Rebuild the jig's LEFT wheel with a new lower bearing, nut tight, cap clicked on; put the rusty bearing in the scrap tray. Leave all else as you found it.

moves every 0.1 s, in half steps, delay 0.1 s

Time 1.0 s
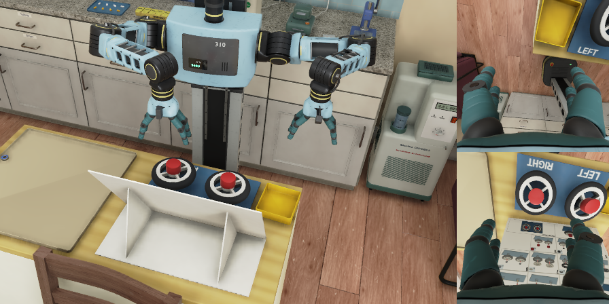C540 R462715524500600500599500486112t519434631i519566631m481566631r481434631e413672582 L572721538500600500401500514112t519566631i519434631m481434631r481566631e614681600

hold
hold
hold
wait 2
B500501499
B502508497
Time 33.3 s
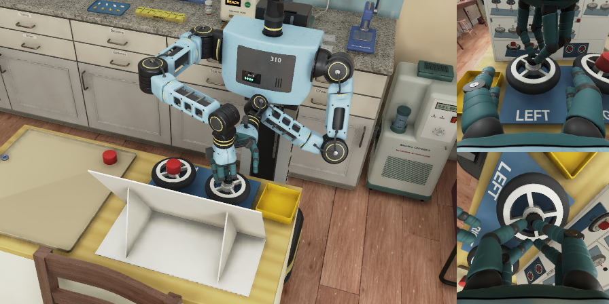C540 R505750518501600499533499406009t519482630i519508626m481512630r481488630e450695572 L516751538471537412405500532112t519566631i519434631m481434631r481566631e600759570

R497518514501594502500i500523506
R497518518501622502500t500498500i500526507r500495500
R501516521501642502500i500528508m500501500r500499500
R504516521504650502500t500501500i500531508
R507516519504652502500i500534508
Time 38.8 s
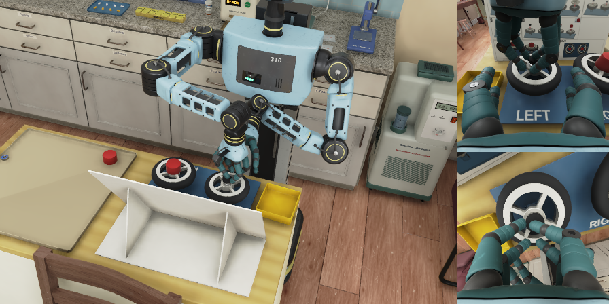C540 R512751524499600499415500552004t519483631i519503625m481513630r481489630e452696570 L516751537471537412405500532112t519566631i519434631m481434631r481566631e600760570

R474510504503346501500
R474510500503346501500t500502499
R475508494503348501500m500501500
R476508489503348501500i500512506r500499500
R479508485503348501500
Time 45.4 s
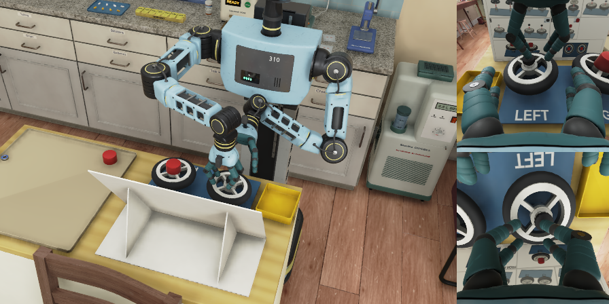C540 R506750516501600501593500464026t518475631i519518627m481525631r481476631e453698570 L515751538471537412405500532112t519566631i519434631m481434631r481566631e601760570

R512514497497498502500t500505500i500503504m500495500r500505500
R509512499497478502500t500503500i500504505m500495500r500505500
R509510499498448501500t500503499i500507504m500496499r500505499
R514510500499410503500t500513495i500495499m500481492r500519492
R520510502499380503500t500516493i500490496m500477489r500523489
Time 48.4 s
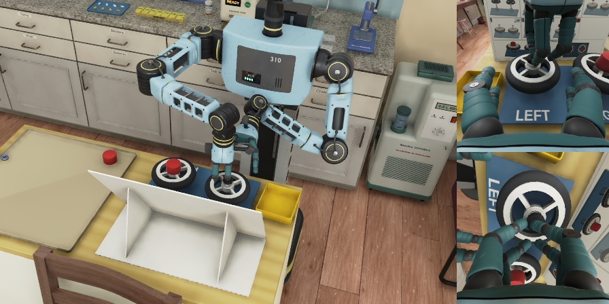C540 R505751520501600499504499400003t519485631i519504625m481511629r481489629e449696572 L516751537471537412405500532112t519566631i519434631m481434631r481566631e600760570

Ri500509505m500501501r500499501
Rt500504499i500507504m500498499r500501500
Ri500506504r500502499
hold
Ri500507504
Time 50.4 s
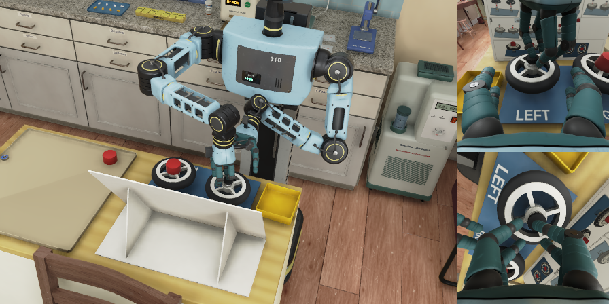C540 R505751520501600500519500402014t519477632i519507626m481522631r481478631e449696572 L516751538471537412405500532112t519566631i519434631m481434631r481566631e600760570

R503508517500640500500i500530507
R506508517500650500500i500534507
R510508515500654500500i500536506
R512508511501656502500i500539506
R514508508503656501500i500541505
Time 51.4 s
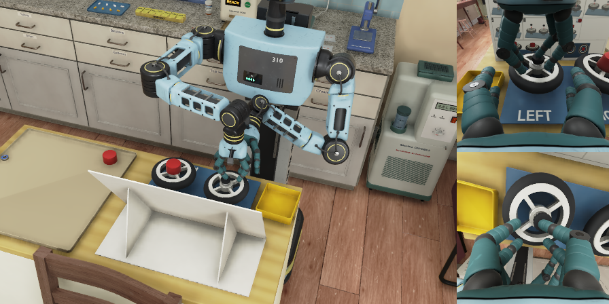C540 R512750523500600498402500521025t519475631i519516628m481525631r481474631e450697571 L517751537471537412405500532112t519566631i519434631m481434631r481566631e600760570

R505512492502656499500i500548501
R504512491503656498500i500548500
R501512490503656498500i500549500
R498512489503656498500
R497514492501656497500i500550499
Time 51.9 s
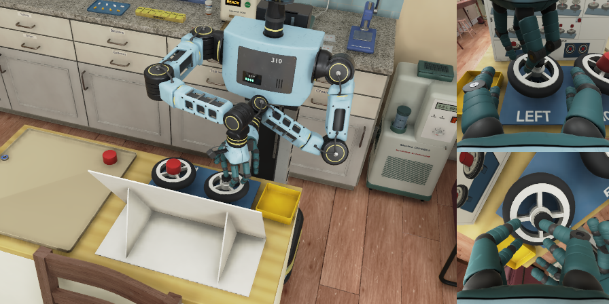C540 R514750519499600499468501595026t519475631i519517628m481525631r481474631e454698569 L516751537471537412405500532112t519566631i519434631m481434631r481566631e600760570

R496514493501656497500
R495512496499656498500i500551499
R494512494499656498500i500552499
R493512497498656497500i500553498
R492512498498656497500e492508505
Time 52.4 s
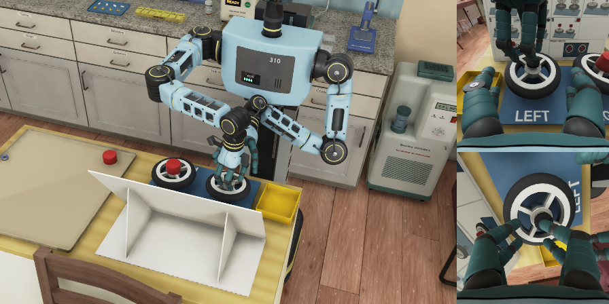C540 R511750516499600500566501575027t519475631i519518628m481525631r481474631e456698568 L515751537471537412405500532112t519566631i519434631m481434631r481566631e600760570

R489512502498654497500i500551498e490504504
R492512505499652498500e490504504
R498512504499634498500e488510507
R503512501498610501500 Le499500498
R508512497498574501500
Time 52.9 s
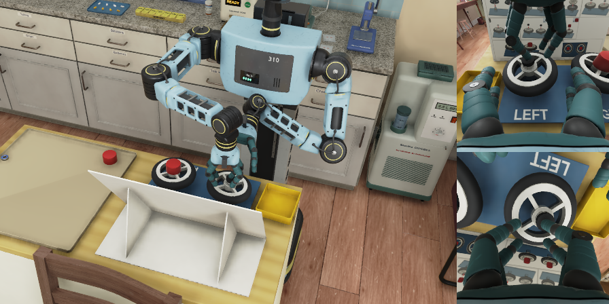C540 R506750516500600501599500487030t519475631i519521628m481525631r481474631e454699569 L515750538471537412405501532112t519566631i519434631m481434631r481566631e600760570

hold
hold
hold
hold
hold
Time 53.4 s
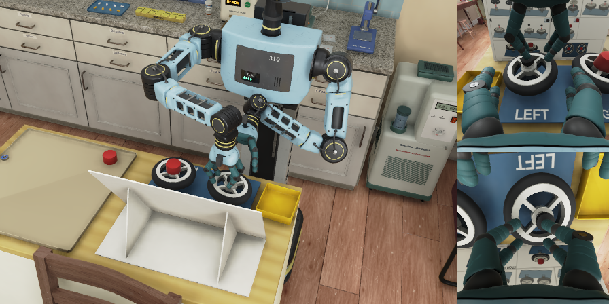C540 R506750517500600501594500465030t519475631i519520628m481525631r481474631e453700570 L515751538471537412405501532112t519566631i519434631m481434631r481566631e601760570

Ri500548498
Rt500505500i500507506m500495500r500510500
Ri500499504
Rt500505500m500495500r500505500
R504512495t500505500i500503504m500495500r500504500
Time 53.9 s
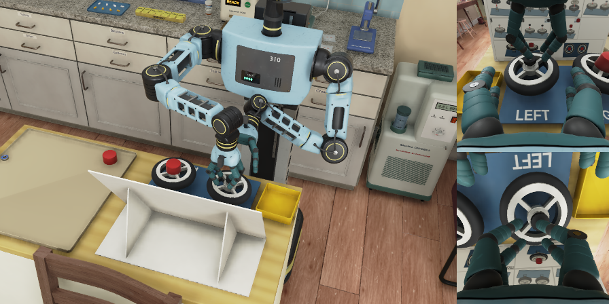C540 R508750516501600501593500464015t519479631i519510627m481522631r481482631e454700569 L516751537471537412405500532112t519566631i519434631m481434631r481566631e601760570

R502510499498490501500t500505500i500508505m500495500
R504508500498464501500t500508497i500500502m500487496r500513496
R512508500498430501500t500517493i500487495m500474488r500527488
R519508500498394501500t500511495i500492498m500483492r500519492
R523506502498368501500t500509497i500495500m500492497r500509497
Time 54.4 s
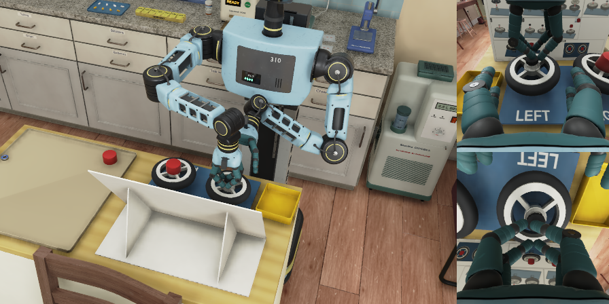C540 R508751515501600500599500485002t519486630i519504625m481507627r481495627e454700569 L516751537471537412405500532112t519566631i519434631m481434631r481566631e600760570

R524506508498354501500t499506498i500499501m500498499r500503499
R522506512498348501500t499504499i500501502m500501500r500500501
R521508518498348501500t499502500i500503503m500502501r500498501
R517508520498346501500t499501500i500505503m500503501r500497501
R515508524500346500500t499501500i500506504m500504502r500496501
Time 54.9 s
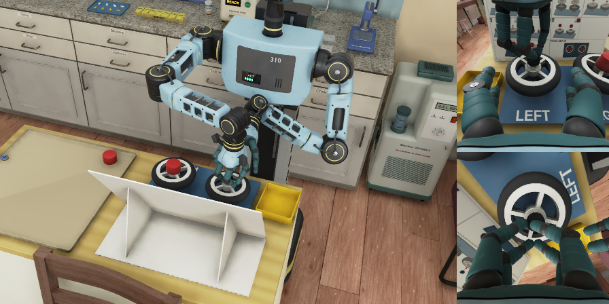C540 R512750517500600500568500574003t519485630i519504626m481509628r481494629e456699568 L516751537471537412405500532112t519566631i519434631m481434631r481566631e600760570

R509508525500346500500i500507504m500504502r500496501
R503508527500346500500t500501500i500508504m500504501r500496501
R495508527500346500500t500501500m500503501r500497501
R490506525500346500500i500509505
R486506523500346500500r500498501
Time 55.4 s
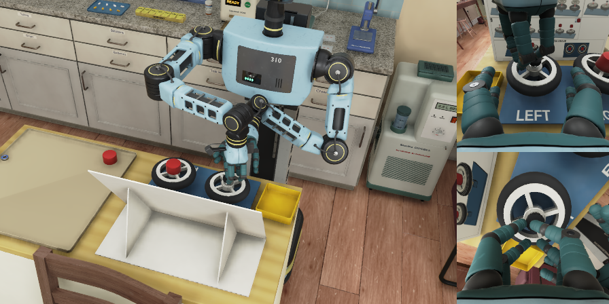C540 R514750521499600499471500596004t519483631i519503626m481514630r481489630e455698569 L516751537471537412405500532112t519566631i519434631m481434631r481566631e600760570

R482506521502348499500
R480506517503348501500
R477506512503348501500m500501500
R475506506501346502500t500501500
R475506502500346500500
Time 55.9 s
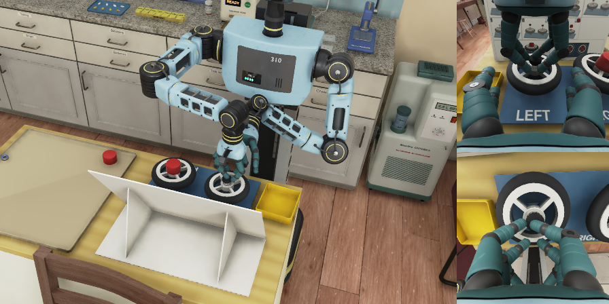C540 R511750524499600499403500523004t519483631i519503626m481515630r481488631e451698571 L516751537471537412405500532112t519566631i519434631m481434631r481566631e600760570

R475506497500346500500
R476506492503348501500
R478506488503348501500
R482506483501348502500
R487506480501346502500i500510504
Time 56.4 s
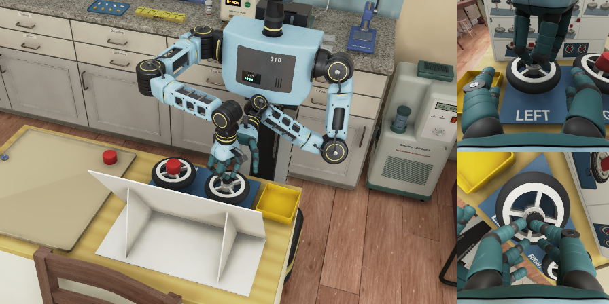C540 R506750523500600499431500428004t519483631i519503626m481515630r481488631e448697573 L516751537471537412405500532112t519566631i519434631m481434631r481566631e600760570

R492506479501346502500
R496506479501358502500
R500506481501378502500
R503506486501410502500
R502504492501446502500r500499500
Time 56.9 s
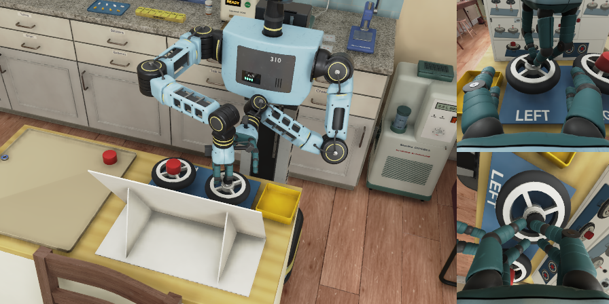C540 R505750519501600500519500402005t519483631i519504626m481515630r481488631e449697572 L516751537471537412405500532112t519566631i519434631m481434631r481566631e600760570

Ri500509505m500501500
hold
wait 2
R501500502500500500500m500499500
Rr500501500
Ri500510504r500499500
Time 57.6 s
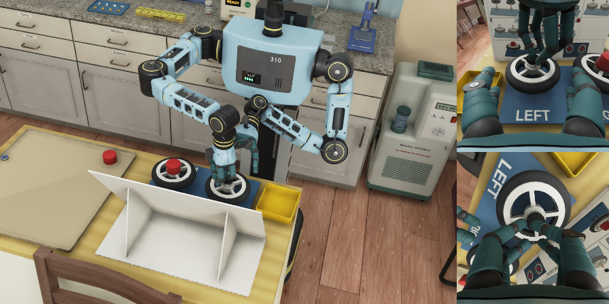C540 R505750518500600500535500406005t519483631i519504626m481516630r481487631e450697571 L516751537471537412405500532112t519566631i519434631m481434631r481566631e600760570

hold
R501500502
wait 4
R502504499t500499500i500510504m500501500r500498500
R502508499499504503500t500496500i500514504m500505501r500494501
R501508502499526503500t500492500i500518504m500509501r500490501
R500508507499554503500t500492500i500520504m500509500r500490500
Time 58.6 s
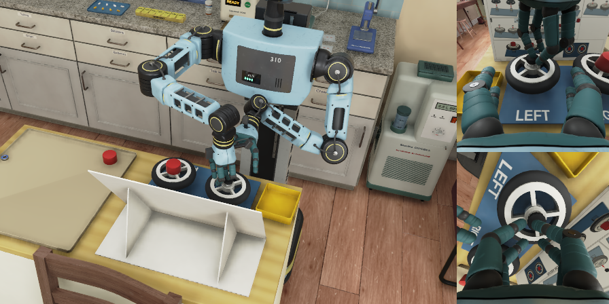C540 R505750519500600500534500406008t519482631i519506627m481517631r481483631e450697572 L516751537471537412405500532112t519566631i519434631m481434631r481566631e600760570

R500506512498590501500i500523505m500507500
R501506516500620500500i500526506
R503504517500640500500i500530506
R506504517500650500500i500532506
R508506516500654500500i500534506
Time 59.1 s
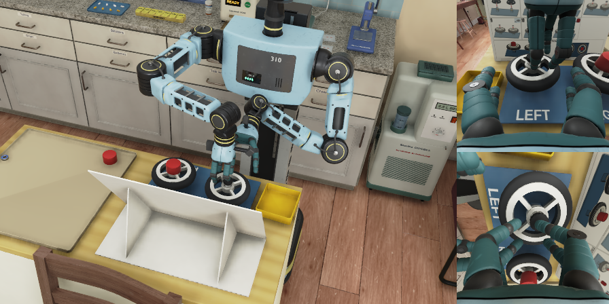C540 R506750522500600500468500405020t519475631i519511626m481525631r481475631e448697572 L516751538471537412405500532112t519566631i519434631m481434631r481566631e600760570

R509506514500656500500i500535505
R509506511500656500500i500538505
R511506507503656501500i500539504
R513508501503656501500i500540504
R513508499503656501500i500541503
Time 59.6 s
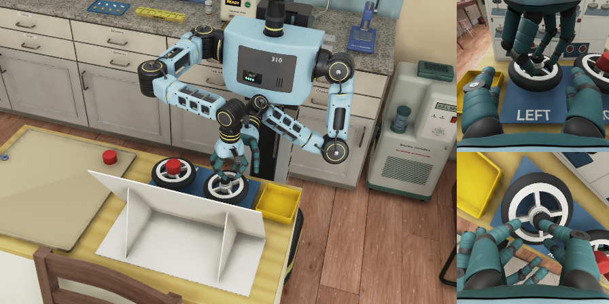C540 R510750524500600499402500479026t519475631i519517628m481525631r481474631e449698572 L516751537471537412405500532112t519566631i519434631m481434631r481566631e600760570

R511510498502656499500i500542502
R509510499502656499500i500543502
R508510497502656499500i500543501
R507510496503656498500i500544501
R503510493502656496500i500545501
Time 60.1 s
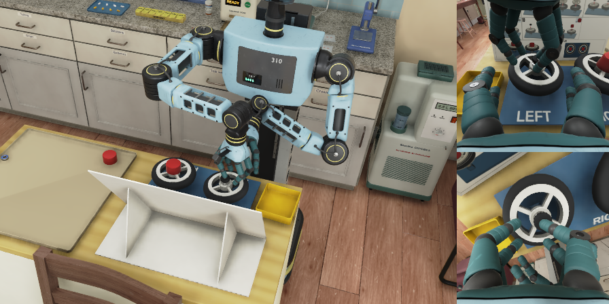C540 R514750521499600499432500574026t519475631i519518628m481526631r481474631e453698570 L516751537471537412405500532112t519566631i519434631m481434631r481566631e600760570

R501510490501656497500i500545500
R498510489501656497500i500546500
R496510490501656497500
R497510492501656497500i500546499
R497510492501656497500
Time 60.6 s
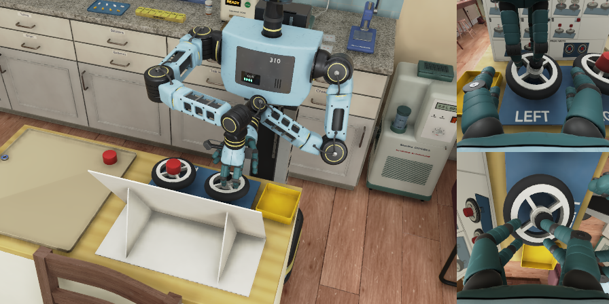C540 R512749517499600499530501596028t519475631i519519629m481526631r481474631e456699568 L515751537471537412405500532112t519566631i519434631m481434631r481566631e600760570

R498510494499656498500
R497510495499656498500i500547499
R494510499499656498500i500547499
R491508501497652499500i500547499
R492508503497634499500
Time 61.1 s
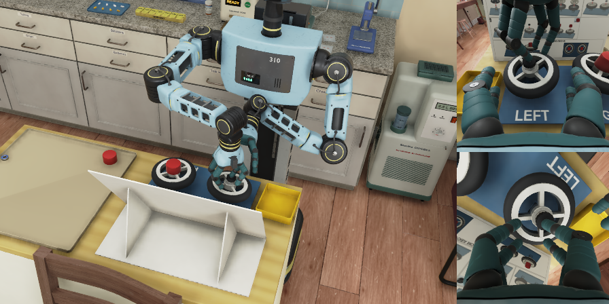C540 R508749516499600501597500523030t519475631i519521629m481526631r481474631e456700569 L515751538471537412405500532112t519566631i519434631m481434631r481566631e600760570

R497508499497610499500i500546498
R504510495497574499500i500545498
R508510490
hold
hold
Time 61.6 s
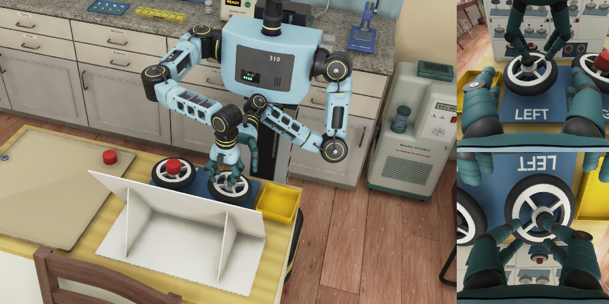C540 R506749518500600501594500467031t519475631i519522629m481526631r481474631e454701570 L515750538471537412405500532112t519566631i519434631m481434631r481566631e601760570

hold
R511510488498506501500
hold
hold
Rt500505500i500511504m500495500r500505500
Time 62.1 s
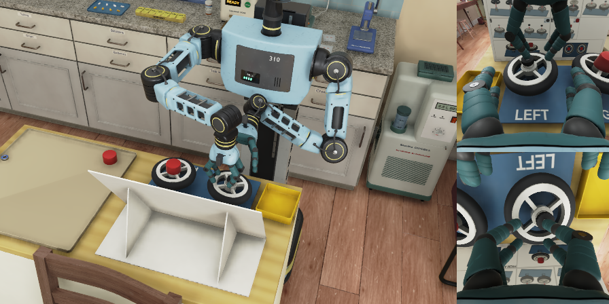C540 R506749517500600501594500465031t519475631i519522629m481526631r481474631e453701570 L515751538471537412405501532112t519566631i519434631m481434631r481566631e601760570

Ri500502503
Rt500505500i500500502m500495500
Rt500505500i500501503m500495500r500505500
Rt500505500i500503504m500495500r500504500
Rt500505500i500504504m500495500r500504500
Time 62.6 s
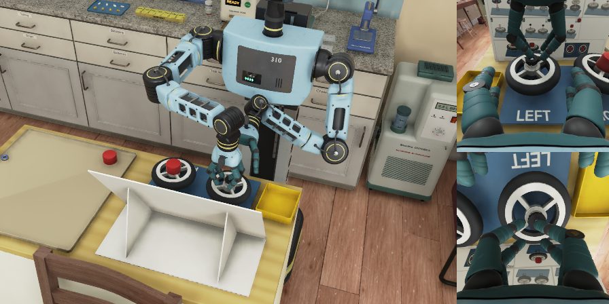C540 R508750516500600501593500464010t519482631i519508627m481519631r481480631e454701569 L516751537471537412405500532112t519566631i519434631m481434631r481566631e601760570

Rt500505500i500504504m500495500r500504500
Rt500505500i500503504m500495500r500504500
Rt499500500m500495500r500504500
Ri500502503m500495500r500504500
Rt500499499i500501503m500495500r500504500
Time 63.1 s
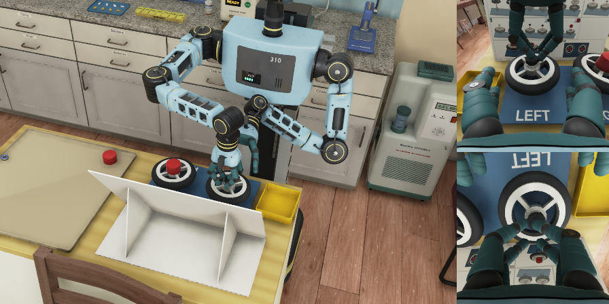C540 R507750516500600500593500463004t519485632i519506628m481512631r481486631e454701570 L516751537471537412405500532112t519566631i519434631m481434631r481566631e600760570

Ri500501503m500495500r500504500
Ri500501503m500495500r500504500
Ri500501503m500495500r500504500
Rt500501500r500504500
Ri500504502m500499500r500501500
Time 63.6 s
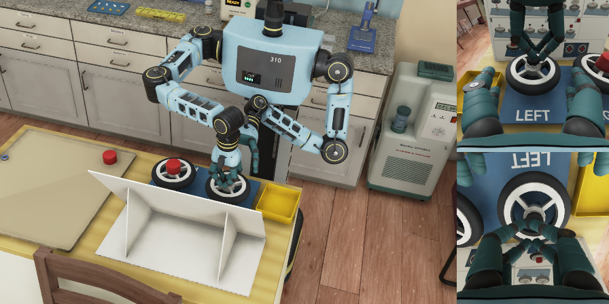C540 R507750516500600500593500463003t519483631i519502629m481506631r481491631e454701570 L516751537471537412405500532112t519566631i519434631m481434631r481566631e600760570

Rt500507498i500497499m500492496r500507497
Rr500507496
Rt500508497r500508496
Ri500497499r500507497
Rt500506498
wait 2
R503494501t500503499i500498499m500496498r500504498
R503484501t500501500i500501500m500501500r500501500
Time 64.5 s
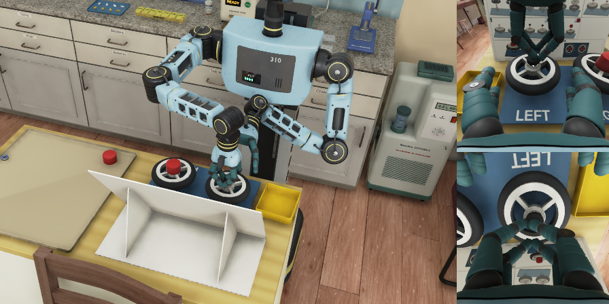C540 R507750516500600500593500463000t519484631i519501629m481504631r481492630e454701570 L516751537471537412405500532112t519566631i519434631m481434631r481566631e600760570

R503472501t500498500i500502500m500502500r500498500
R501466502t500495500i500504500m500504500r500496500
R500474504t500487500i500518501m500517500r500486500
R499484503t500487500i500523502m500520500r500483500
Rt500493500m500517500r500485500
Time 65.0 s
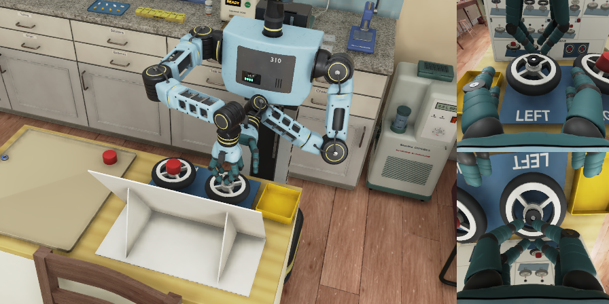C540 R508745516500600500593500463018t519477631i519510630m481514631r481485631e454699569 L516751537471537412405500532112t519566631i519434631m481434631r481566631e600760570

Ri500512501m500510500r500491500
Ri500506500
hold
R502502503i500502500
R502506503
R505512504
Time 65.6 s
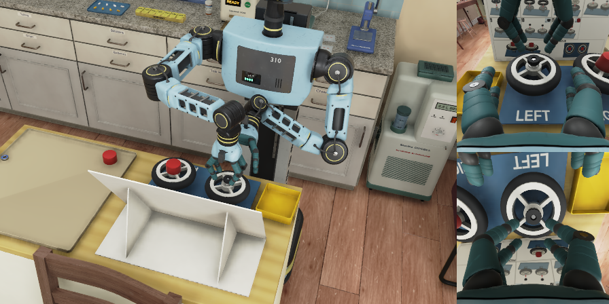C540 R507745515500600500593500463039t519472631i519527631m481527631r481473631e454699569 L516751537471537412405500532112t519566631i519434631m481434631r481566631e600760570

R504514502
R502514503
R501514502
R501514502
R501514502
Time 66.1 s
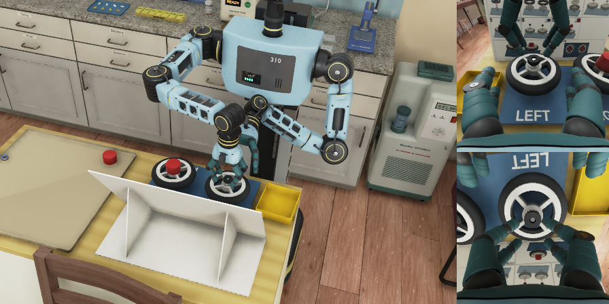C540 R508748516499600500593500463039t519472631i519527631m481527631r481473631e454700569 L516751537471537412405500532112t519566631i519434631m481434631r481566631e600760570

R501516502499500498500
R501516502
R499516503
R499514503
R499514503
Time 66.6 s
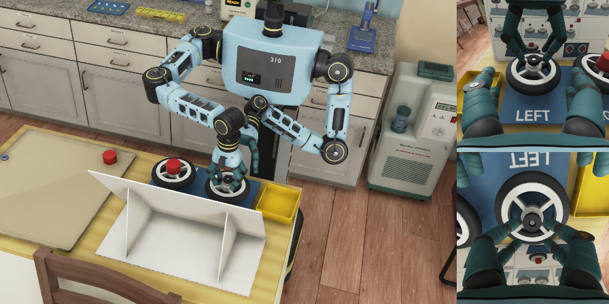C540 R508751516500600500593500463039t519472631i519527631m481527631r481473631e454702570 L516751537471537412405500532112t519566631i519434631m481434631r481566631e600760570

hold
hold
hold
hold
Rt500504500i500496500m500495500r500504500
hold
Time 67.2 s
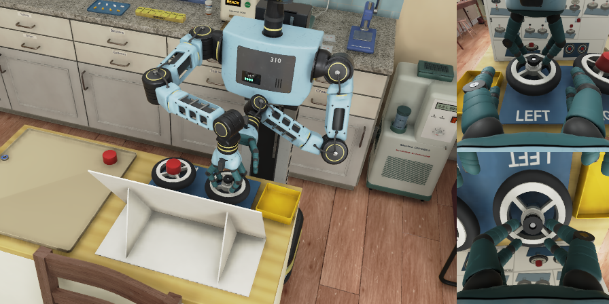C540 R508753516500600500593500463039t519472631i519527631m481527631r481473631e454702570 L516751537471537412405500532112t519566631i519434631m481434631r481566631e600760570

Rt500504500i500496500m500495500r500504500
Rt500504500i500496500m500495500r500504500
Rt500504500i500496500m500495500r500504500
Rt500504500i500496500m500495500r500504500
Rt500504500i500496500m500495500r500504500
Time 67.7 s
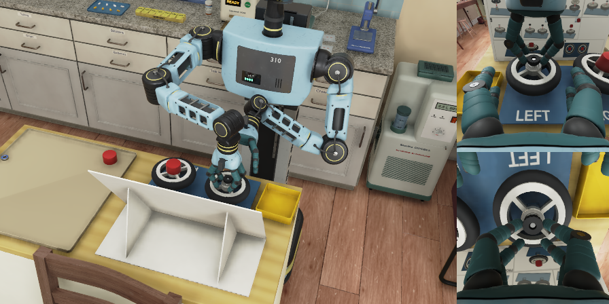C540 R508753516500600500593500463027t519478631i519522631m481520631r481478631e454702570 L516751537471537412405500532112t519566631i519434631m481434631r481566631e600760570

Rt500499500i500501500m500495500r500504500
Rm500495500r500504500
Rm500495500r500504500
Rm500495500r500504500
Rm500495500r500504500
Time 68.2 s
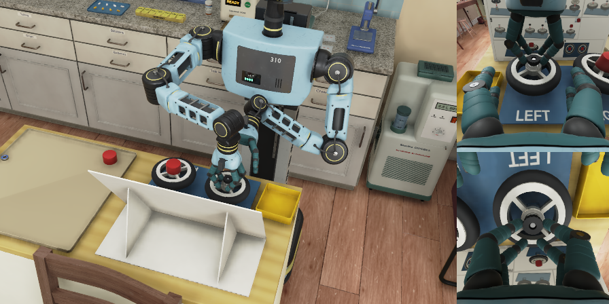C540 R508753516500600500593500463028t519478631i519522631m481513631r481484631e454702570 L516751537471537412405500532112t519566631i519434631m481434631r481566631e600760570

Rm500495500r500499500
Rm500495500
Rm500495500
Rt500511496i500483494m500485492r500517493
Rt500503500i500497500m500498500r500503500
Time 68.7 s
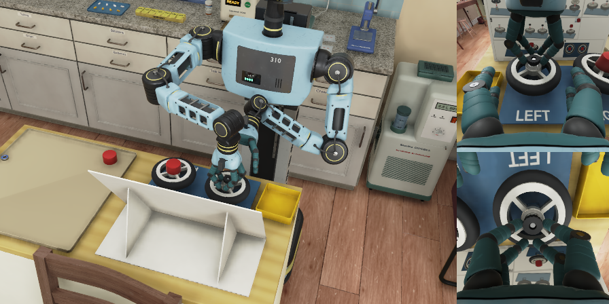C540 R508753516500600500593500463028t519478631i519522631m481506631r481485631e454702570 L516751537471537412405500532112t519566631i519434631m481434631r481566631e600760570

Rt500499501i500501501r500502501
Rr500501502
Ri500501500r500503501
R501500502r500504500
Rr500505500
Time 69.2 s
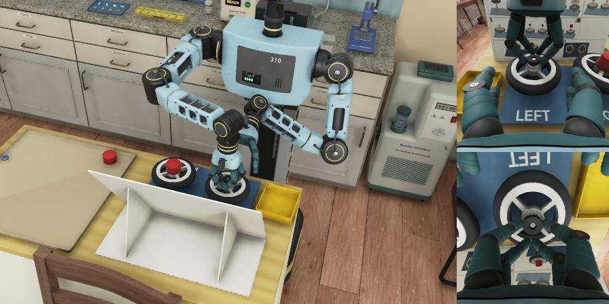C540 R508753516500600500593500463028t519478631i519522631m481505631r481490631e454702570 L516751537471537412405500532112t519566631i519434631m481434631r481566631e600760570

Rt500502499i500497499m500498499r500505499
Rt500516494i500477491m500478487r500521488
Rt500528487i500461478m500464472r500536473
Rt500533482i500454468m500458460r500542462
Rr500541463
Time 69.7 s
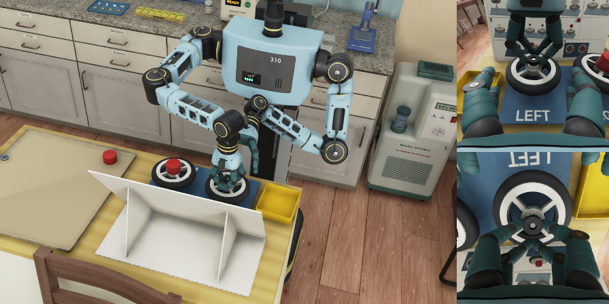C540 R508753516500600500593500463022t519481630i519519630m481503631r481494631e454702570 L516751537471537412405500532112t519566631i519434631m481434631r481566631e600760570

Rm500459461
Rt499530483
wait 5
R504496502
hold
hold
hold
R504496502500490500500
R504496502500480500500
R506496501500468500500
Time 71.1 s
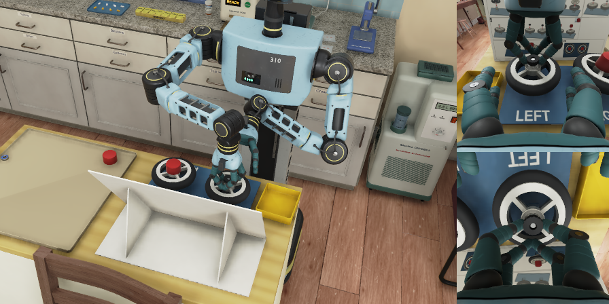C540 R508753516500600499594500465021t519482630i519519630m481503630r481494630e454702570 L516751537471537412405500532112t519566631i519434631m481434631r481566631e600760570

R507496500500460500500
R509498499501444502500t500528486i500457471m500461465r500539467
R513496501501426502500t500528485i500457470m500461464r500539465
R518496503500398500500t499530484i500455468m500459461r500541463
R520496506500372500500
